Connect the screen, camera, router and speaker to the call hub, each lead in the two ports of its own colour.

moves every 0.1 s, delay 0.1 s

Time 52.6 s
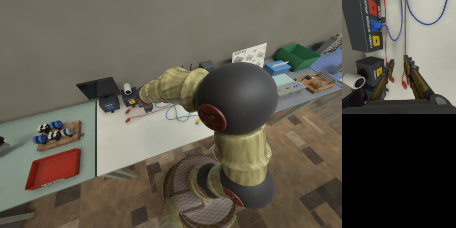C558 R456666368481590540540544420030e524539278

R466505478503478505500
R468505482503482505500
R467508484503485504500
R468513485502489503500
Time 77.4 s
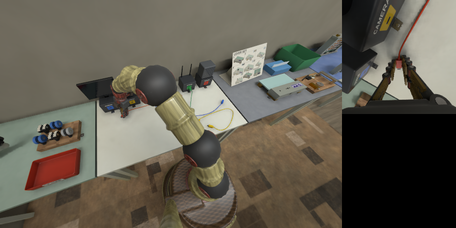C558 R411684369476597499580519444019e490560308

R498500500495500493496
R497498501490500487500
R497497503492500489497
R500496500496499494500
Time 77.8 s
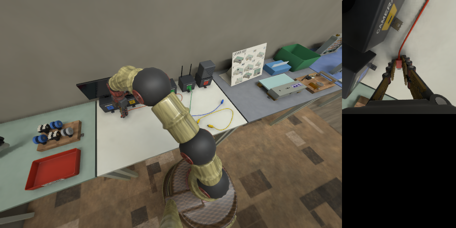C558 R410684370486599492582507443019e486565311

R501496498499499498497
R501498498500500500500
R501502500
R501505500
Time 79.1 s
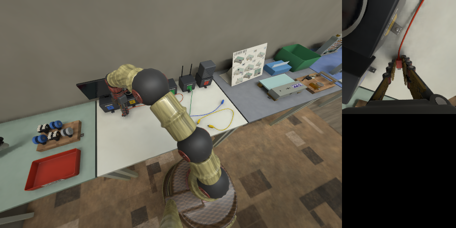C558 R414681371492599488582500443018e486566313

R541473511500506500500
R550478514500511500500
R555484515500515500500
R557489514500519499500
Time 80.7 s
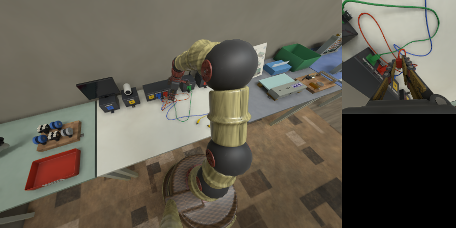C558 R504667395484599502483499401018e531544305

R556498516500523499500
R556499516500523498500
R555499516500522498500
R555500517501522499500
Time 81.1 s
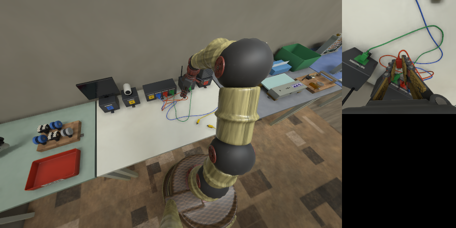C558 R528667402486599506451499413018e539544307

R555500517501523499500
R555500517500523499500
R554500518500522499500
R554501519500522499500
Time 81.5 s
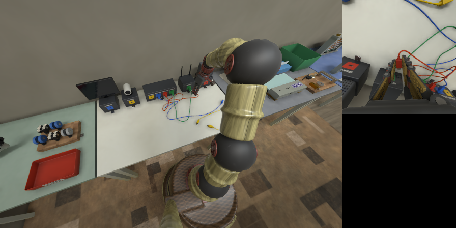C558 R552667409489599510425499434018e547547310

R553502520500522499500
R553503522501519499500
R551506524501515499500
R539509528501510499500
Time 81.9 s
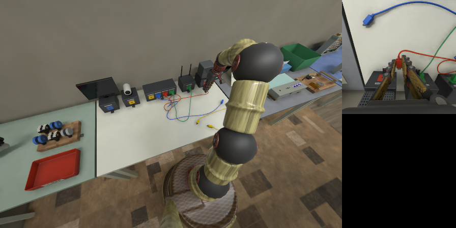C558 R575669418493599513409499459018e556552317

R523512529501506499500
R507512525
R497509518
R495504510501500499500
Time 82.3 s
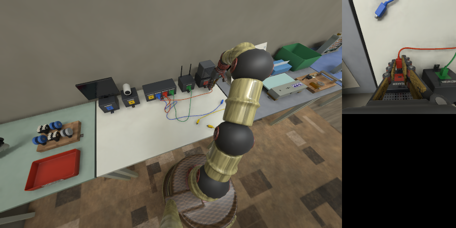C558 R584675429494599513406499467018e562561327

R496501505
R498500501
hold
hold
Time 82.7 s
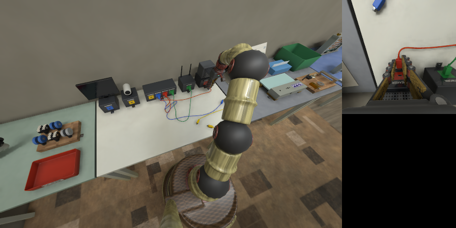C558 R583676432495599514406500467018e562563330

hold
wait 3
R497498498
hold
hold
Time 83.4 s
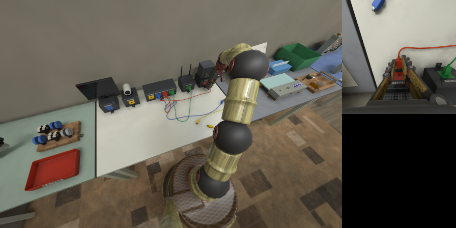C558 R582676432495599514406500467018e561563330

hold
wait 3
R498497502
R498497505500501500500
R497497508499501499500
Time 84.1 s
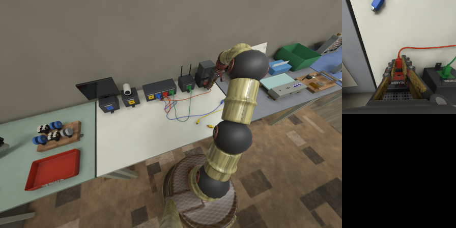C558 R582676432495599514406500467018e561563330

R497498509
R496498509500501500500
R497497507
R497497505
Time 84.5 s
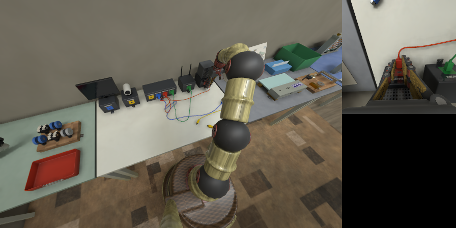C558 R581676436495599513405500468018e561565333

R498498504
R498498504
R498499504501500500500
R497499504
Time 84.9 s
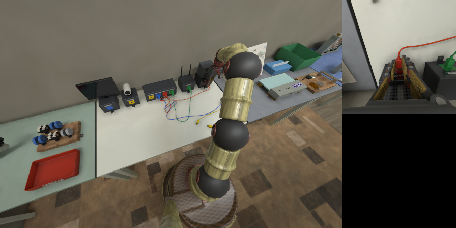C558 R580675439495599513405500468018e561567335

R497499505
R497499506
R497499507502500500500
R497499508
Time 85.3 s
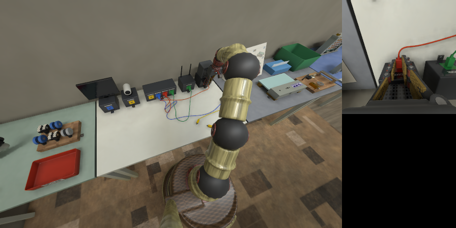C558 R580675440495599513405499468018e560568337

R497499508
hold
R496499508503501501500
R497499506
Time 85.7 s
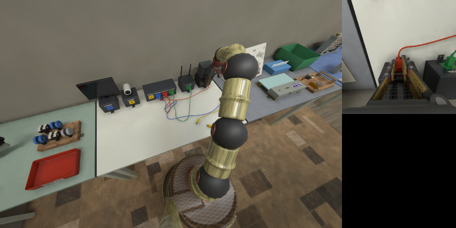C557 R580675442495599512405499467018e560569339

R498499504502501500500
R498499503
hold
hold
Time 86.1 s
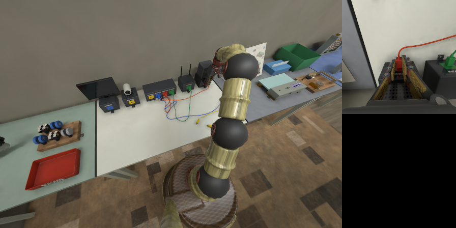C558 R580675441495599512405499468018e560569338

R498499502501501500510
R499498500501500500504
hold
hold
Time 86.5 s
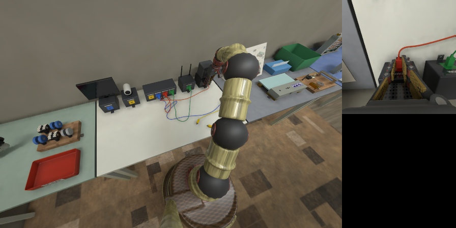C558 R580675440495599512406499467018e561568337

R498498500501501500500
hold
R499498499
R499498498
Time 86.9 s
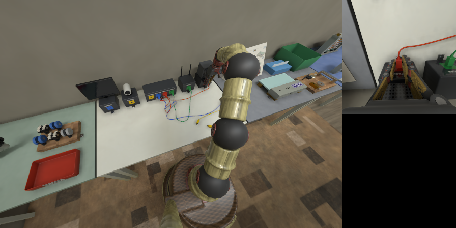C558 R580675440495599513405499468022e560568336

R500498497
hold
R500497497
hold
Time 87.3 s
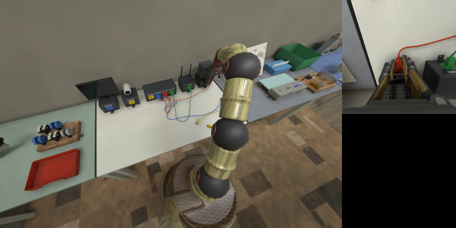C558 R580675439495599513405500468022e561567335

hold
hold
R499499499500500500478
hold
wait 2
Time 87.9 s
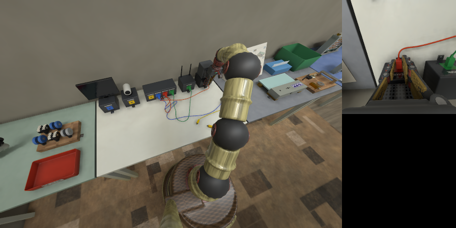C558 R580675439495599513405499468022e561567335

hold
hold
hold
hold
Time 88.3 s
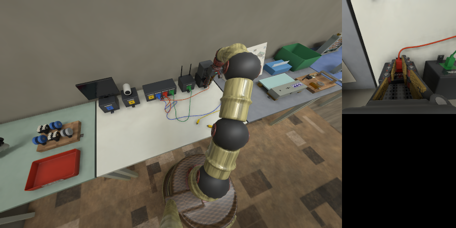C558 R580675439495599513405499468018e561567335

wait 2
R499498500
R498498501501501500500
R497499503
R497499504
R497499506502500500500
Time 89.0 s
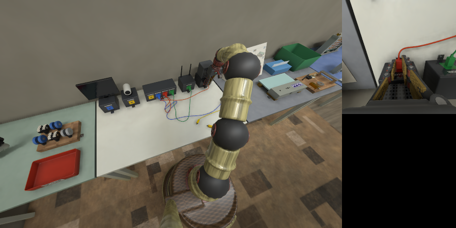C558 R580675440495599513405499469018e560567336

R497499507
hold
hold
R498498504
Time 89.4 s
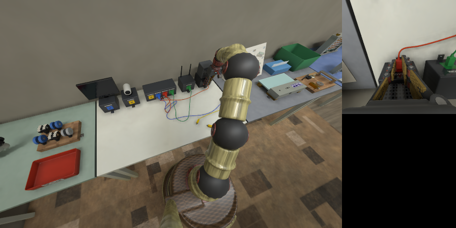C558 R580676441495599513405500468018e560568337

R499498501501500500500
hold
hold
R498498500501500500512
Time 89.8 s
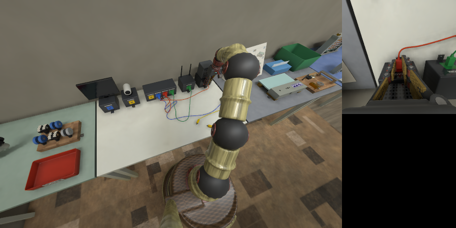C558 R580676440495599513405499468018e560568336

R499498500
hold
hold
R499495499
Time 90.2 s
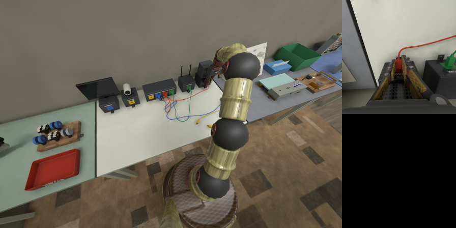C558 R580676440495599513405500468018e560568336

R499491498500500500500
R500482496
R502476491500501499500
R507475480501505496500
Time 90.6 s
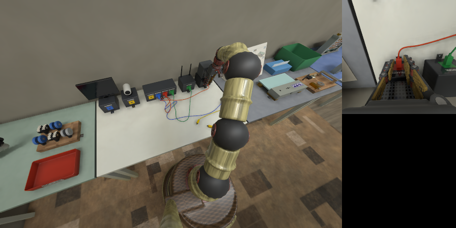C558 R580673439495599513405499468030e560566334

R510480468500511492500
R512488462499518487500
R512497461498523483500
R512503463496526481500
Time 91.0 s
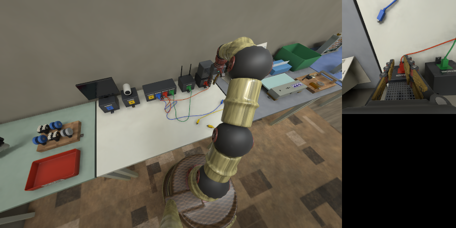C558 R584665428508599513402510484030e557556324

R513505464495527480500
R514507465493528481500
R514509465491527482500
R515512471491524484500
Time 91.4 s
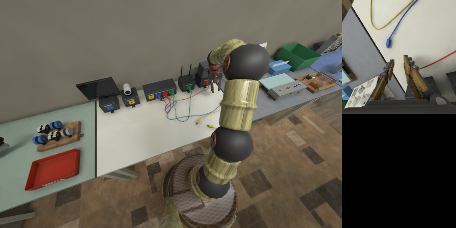C558 R590667412537593497409536520030e551555322

R515515477492520488500
R513516484494513493500
R511515490497506496500
R506509494
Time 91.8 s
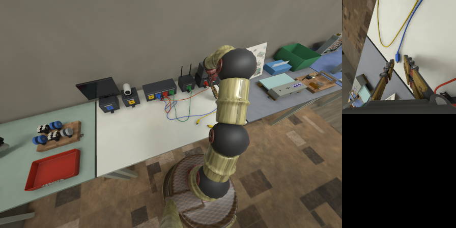C558 R596674402548584475425554539030e551562330

R503504496
R500500498
hold
hold
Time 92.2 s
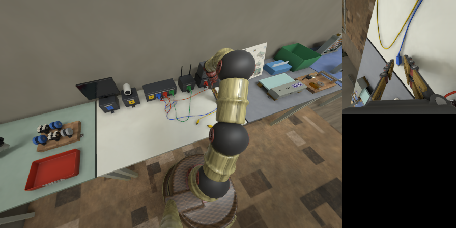C558 R598677401549583473427555540030e552563331

hold
hold
R501501498500500500490
R502503498
R503505497
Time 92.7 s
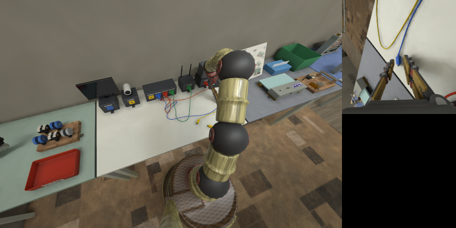C558 R598678401549583473427555540030e552563331

R503505497
R503506496
R503506496
R502507497
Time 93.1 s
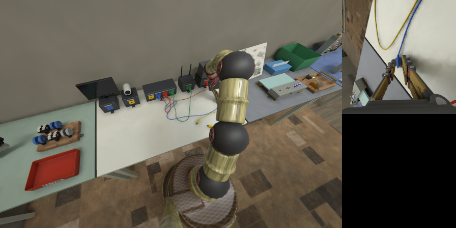C558 R600681400549583473427555540020e553565332

R502508498
R503505497
R505500496
R507500495
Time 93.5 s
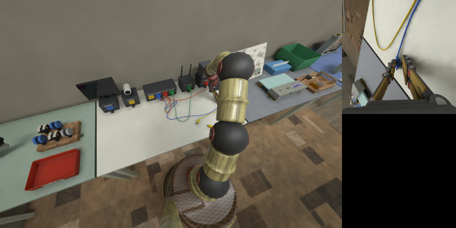C558 R601684399549583473427556540020e554566333

R507501494501500502500
R507502494504500508500
R507501494507500514500
R507502495509501517500
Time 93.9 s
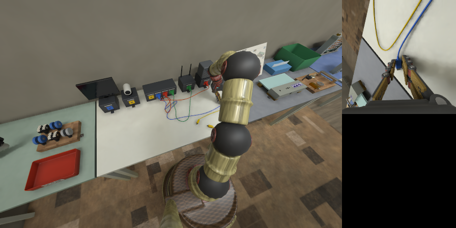C558 R604683398543587477423549542021e556564331

R505501496510502518500
R504502497509502516500
R503503497507502512500
R501503498504502507500
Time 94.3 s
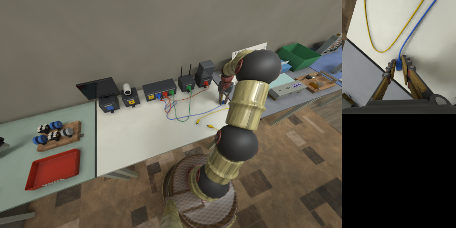C558 R606685397520597489415523548020e563559323

hold
R500502499
hold
R501501498500500501496
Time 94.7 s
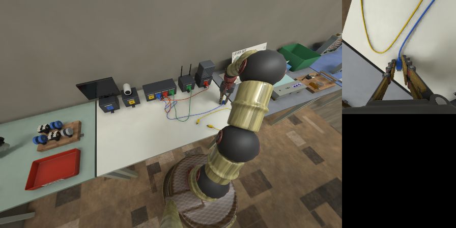C558 R607685397516598491415518550019e566558322

R502500497504500507500
R503498497507500513500
R503497497506501512500
R501497498504500507500
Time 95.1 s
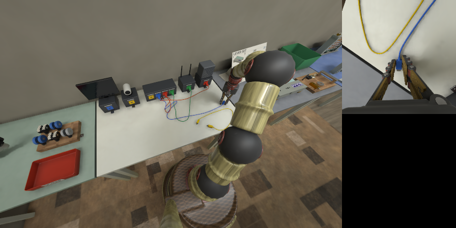C558 R607685396504600497414504550020e569557319

R499498498
R499499498
R499502499
R500505499
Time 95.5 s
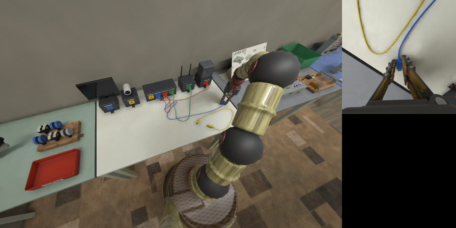C558 R608685396500600500413500550018e570557318

hold
R500503499500500500508
R499503499500500500507
hold
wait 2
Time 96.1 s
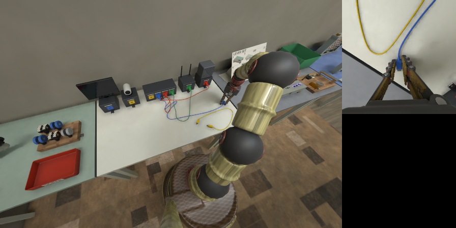C558 R608686396500600500413500550018e571557318

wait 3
R496499498500501500490
R492494498
R484485496
R477476495500499500500
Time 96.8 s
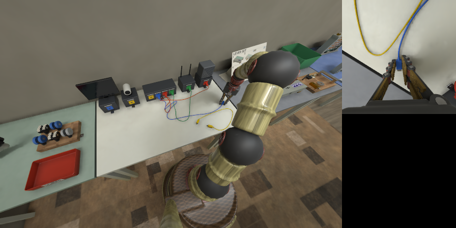C558 R605685395500600500414500551018e569556317

R466472493
R456474491500498500500
R446479489499496500500
R440484487499495501500
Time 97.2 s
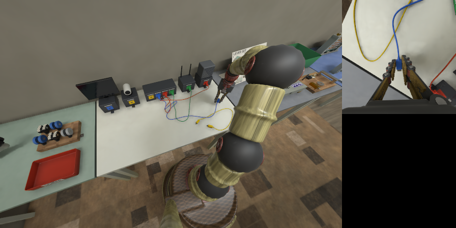C558 R589674393501600501413500549018e561549310

R437488487500494501500
R437491486500492501500
R436493486499491501500
R436494486499492501500
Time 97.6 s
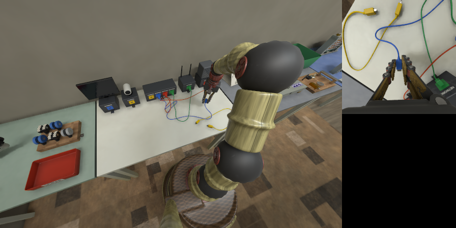C558 R563670388501600500408501539018e550543302

R437495486500492501500
R437496485500491501500
R437496486500491501500
R437496486499492501500
